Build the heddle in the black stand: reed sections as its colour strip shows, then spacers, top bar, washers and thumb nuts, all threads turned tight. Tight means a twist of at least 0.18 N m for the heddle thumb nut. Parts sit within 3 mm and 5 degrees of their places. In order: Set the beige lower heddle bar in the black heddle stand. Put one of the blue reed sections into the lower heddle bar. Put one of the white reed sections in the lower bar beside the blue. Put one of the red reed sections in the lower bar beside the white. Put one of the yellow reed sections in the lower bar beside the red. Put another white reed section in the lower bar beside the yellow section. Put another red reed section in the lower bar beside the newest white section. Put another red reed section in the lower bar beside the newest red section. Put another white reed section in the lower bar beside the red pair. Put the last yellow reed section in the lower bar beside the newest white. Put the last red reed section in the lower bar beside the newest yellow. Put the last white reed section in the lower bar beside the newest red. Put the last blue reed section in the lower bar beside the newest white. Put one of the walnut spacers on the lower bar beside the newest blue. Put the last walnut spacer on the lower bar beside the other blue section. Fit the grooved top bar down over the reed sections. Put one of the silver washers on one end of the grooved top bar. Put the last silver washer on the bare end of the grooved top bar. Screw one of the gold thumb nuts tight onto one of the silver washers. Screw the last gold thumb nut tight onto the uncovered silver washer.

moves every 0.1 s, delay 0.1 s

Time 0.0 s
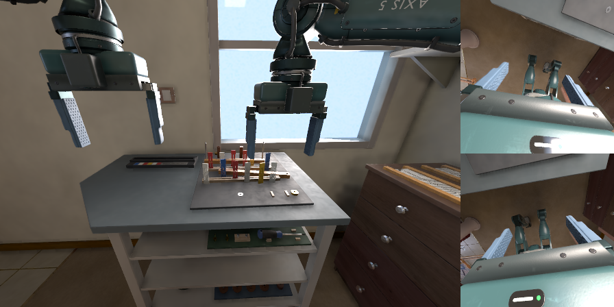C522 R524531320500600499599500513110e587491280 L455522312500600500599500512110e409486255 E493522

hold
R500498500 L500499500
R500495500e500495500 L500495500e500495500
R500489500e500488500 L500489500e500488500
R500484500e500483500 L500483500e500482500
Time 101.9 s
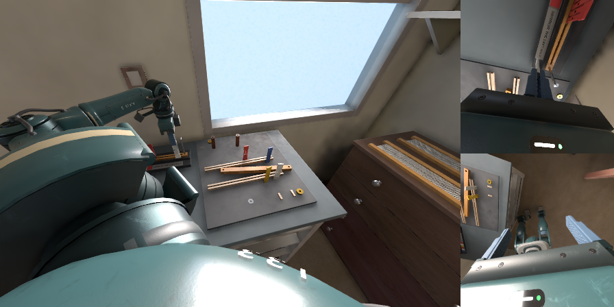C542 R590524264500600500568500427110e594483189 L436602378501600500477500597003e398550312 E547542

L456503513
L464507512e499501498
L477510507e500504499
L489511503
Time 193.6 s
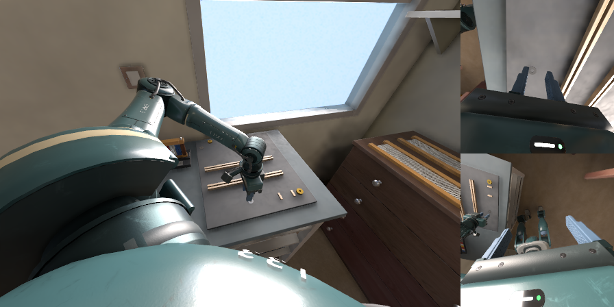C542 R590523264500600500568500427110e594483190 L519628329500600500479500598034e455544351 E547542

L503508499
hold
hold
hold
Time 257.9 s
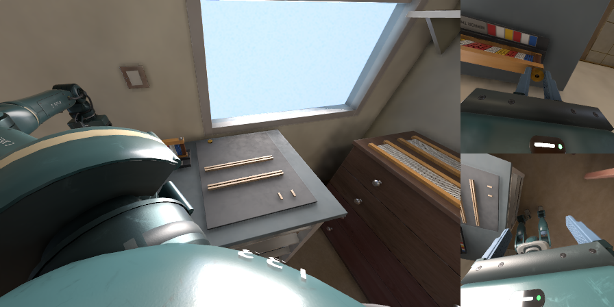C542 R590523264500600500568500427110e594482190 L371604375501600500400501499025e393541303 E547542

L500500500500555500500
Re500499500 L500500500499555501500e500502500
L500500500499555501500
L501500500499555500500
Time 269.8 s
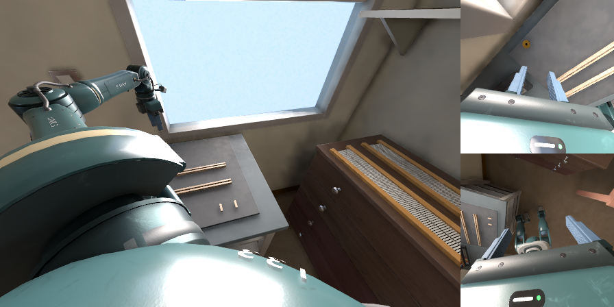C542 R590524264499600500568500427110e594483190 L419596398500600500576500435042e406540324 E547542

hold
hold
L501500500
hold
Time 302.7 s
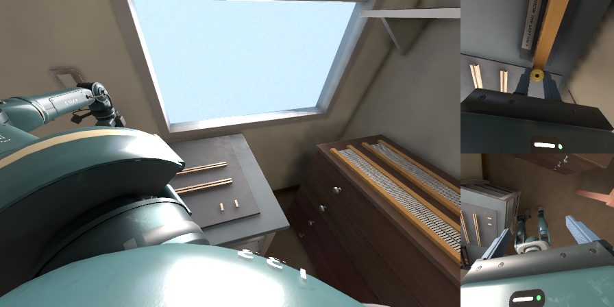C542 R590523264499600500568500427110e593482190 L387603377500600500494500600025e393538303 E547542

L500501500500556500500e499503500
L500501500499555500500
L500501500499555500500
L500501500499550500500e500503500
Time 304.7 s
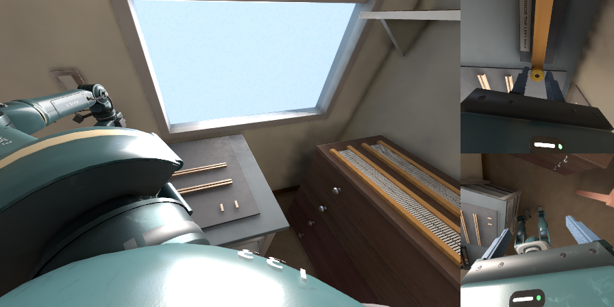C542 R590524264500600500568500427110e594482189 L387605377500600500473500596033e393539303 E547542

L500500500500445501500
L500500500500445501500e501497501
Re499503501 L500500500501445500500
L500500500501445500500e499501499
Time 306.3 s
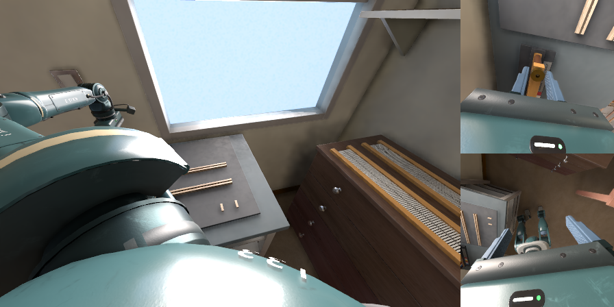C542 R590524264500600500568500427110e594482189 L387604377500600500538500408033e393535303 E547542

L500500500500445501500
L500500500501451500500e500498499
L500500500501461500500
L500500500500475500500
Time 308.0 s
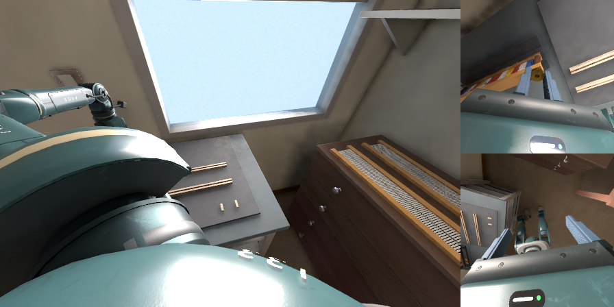C542 R590523264500600500568500427110e594482190 L387604377500600500582500443025e394533304 E547542

L500500499500555500500
L500500499500555500500
L500500500499554500500e500504500
L500500500499555500500
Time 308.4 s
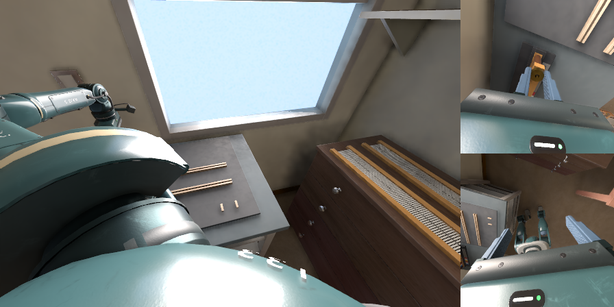C542 R590524264500600500568500427110e594483189 L387604377500600501516501401025e393536303 E547542

L500500500499556500500
L500500500499555500500e500503499
L500500500499556501500
L500500500499556501500
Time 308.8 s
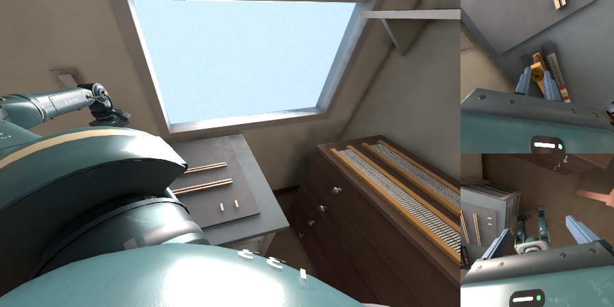C542 R590524264500600500568500427110e594482189 L387605377501600500439501420025e393537303 E547542

L500500500499556501500e500503499
L500501500499555501500
L500501500500555500500
L500501500500556500500e500501499
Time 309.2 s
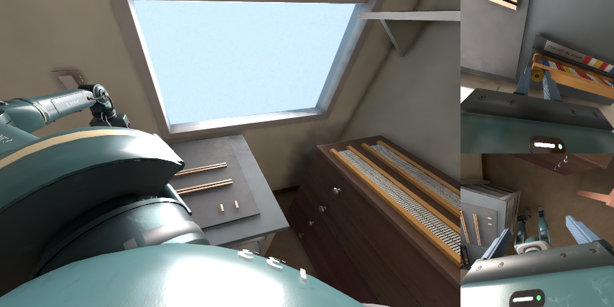C542 R590524264500600500568500427110e594483189 L387605377501600500401501490025e393538303 E547542

L500501500500556501500
L500501500499555501500e500503500
L500501501499554500500
L500501501500555500500
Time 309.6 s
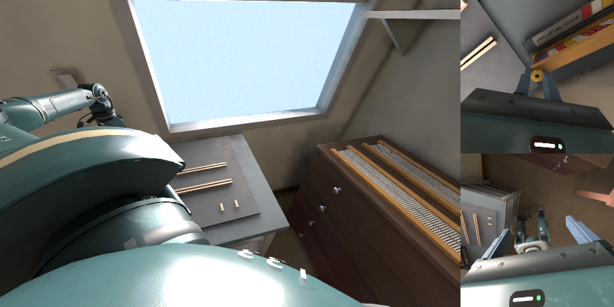C542 R590524264500600500568500427110e594482190 L387605377500600500424500565025e393538303 E547542

L501501500500556500500e499504498
L501501500500556500500
L501501500499556500500
L500500500500491500500e500499501
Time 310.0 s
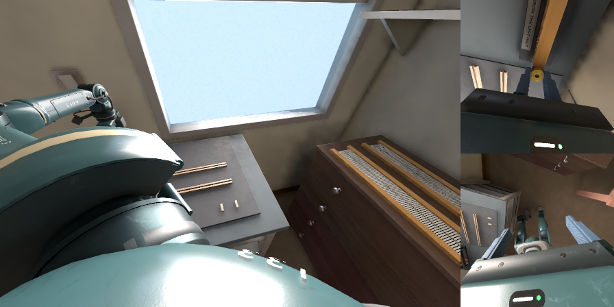C542 R590524264500600500568500427110e594483190 L387605377500600501494499600025e393539302 E547542

hold
hold
hold
L500500500500498500504
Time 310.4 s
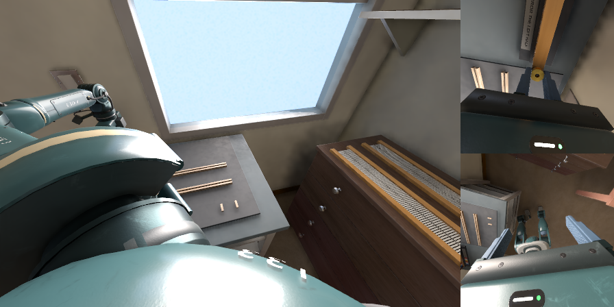C542 R590524264500600500568500427110e594483189 L387605377500600501479499598024e393539302 E547542

L500500500500499500490
L500500500500504500500
L499500500500510500500
L499500500500513500500
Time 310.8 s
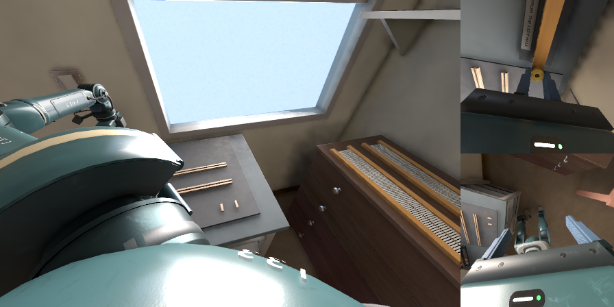C542 R590524264500600500568500427110e594483189 L387605377500600500481500598024e393539303 E547542

L500500500500512500500
L500500500500508500500
hold
hold
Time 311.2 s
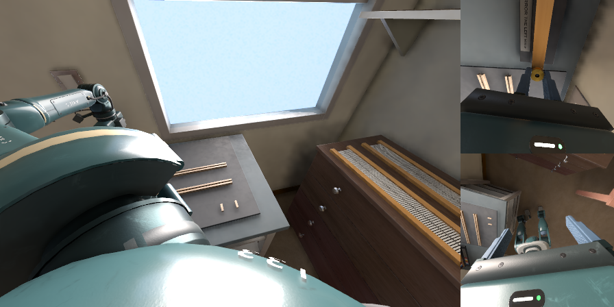C542 R590524264500600500568500427110e594483189 L387605377500600500492500600024e393539303 E547542

L500500500500503500513
hold
hold
hold
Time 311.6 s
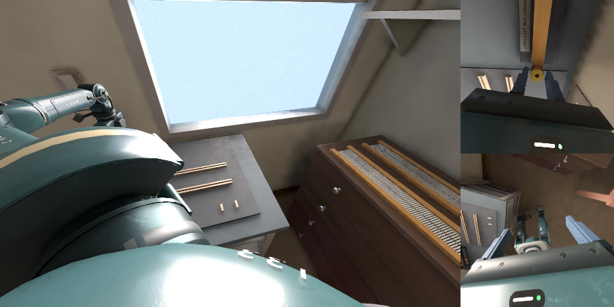C542 R590524264500600500568500427110e594483189 L387605377500600500494500600037e393539303 E547542

hold
hold
L500493500
L500485500
L500473498500499500500e498498494
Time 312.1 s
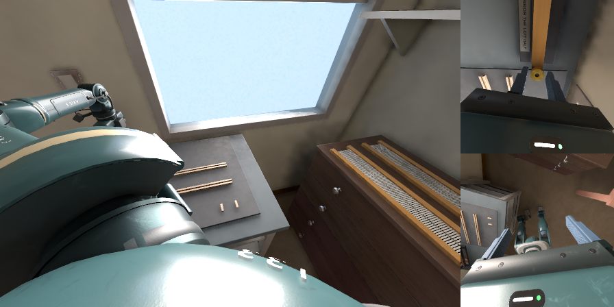C542 R590524264500600500568500427110e594483189 L387603377500600500495500600037e393538302 E547542

Re500500500 L501464495500497500500
L503464486500492500500e495493483
L506470475500487500523
L507475467500483500500
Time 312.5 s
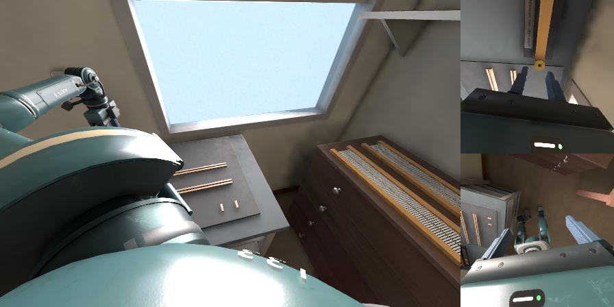C542 R590524264500600500568500427110e594483189 L388589373500600501487499599037e390536295 E547542

L508479463500481500500
L508482465500482500500
L507484468500484500500
L505489477500488499500
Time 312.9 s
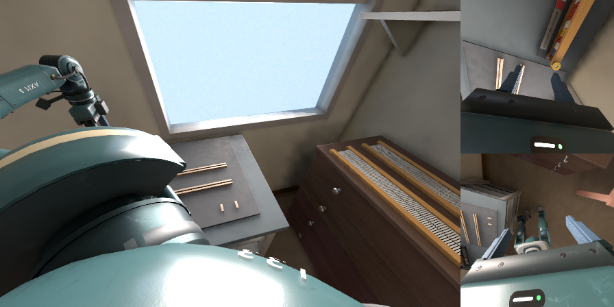C542 R590524264500600500568500427110e594483189 L391581358499600501462499592060e388533281 E547542

L504493486499492499500
L502497494
L500499498500499500500
hold
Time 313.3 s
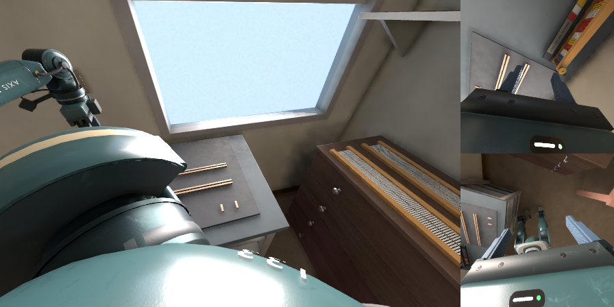C542 R590525264500600500568500427110e594483189 L393578353500600500453499588060e388532278 E547542

hold
hold
hold
hold
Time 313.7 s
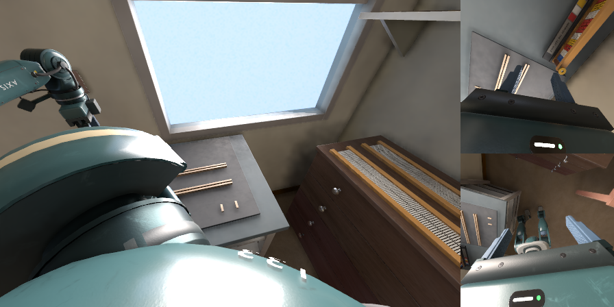C542 R590524264500600500568500427110e594483189 L393578353500600501453499588060e388532277 E547542

hold
hold
hold
hold
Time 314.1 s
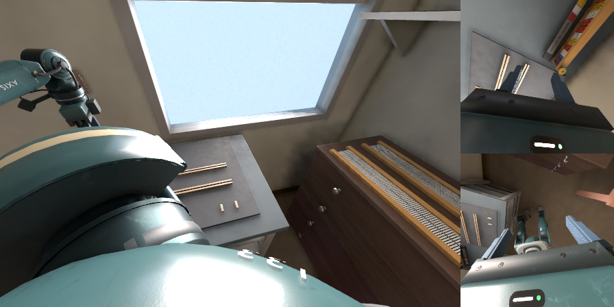C542 R590524264500600500568500427110e594483189 L393578353500600501453499588060e388532277 E547542

hold
hold
hold
hold
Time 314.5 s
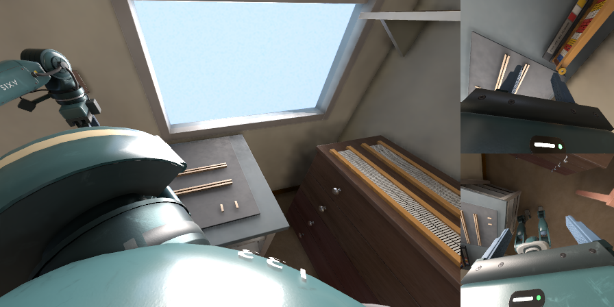C542 R590524264500600500568500427110e594483189 L393578353500600501453499588060e388532277 E547542

done
